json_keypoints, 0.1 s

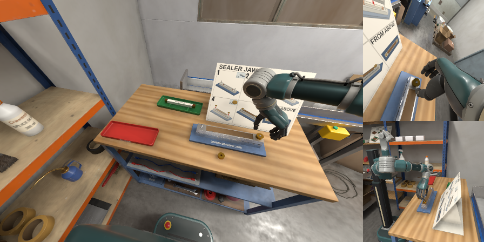R 500 -255 123, 0 0 -100, -20 -98 0, 44, tips 15 17 124, 21 76 125, 4 77 125, -13 77 121, -27 79 109. Base. Camera 130 13 522, 65 14 -75, 21 -98 0
{"arm": {"points": [499.9, -254.5, 243.0, 506.8, -223.4, 122.9, 493.9, -286.5, 123.0], "thumb": [14.9, 16.8, 124.3], "index": [21.2, 75.7, 125.4], "middle": [3.7, 76.7, 125.2], "ring": [-12.7, 76.9, 121.5], "little": [-27.2, 78.7, 109.2]}, "base": [0.0, 0.0, 0.000]}

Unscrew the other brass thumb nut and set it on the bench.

{"arm": {"points": [499.8, -255.7, 234.4, 506.5, -225.5, 114.3, 494.1, -286.7, 114.4], "thumb": [14.9, 19.8, 124.3], "index": [21.2, 75.2, 125.4], "middle": [3.7, 76.5, 125.2], "ring": [-12.6, 75.9, 121.5], "little": [-27.2, 77.7, 109.3]}, "base": [0.0, 0.2, 0.000]}
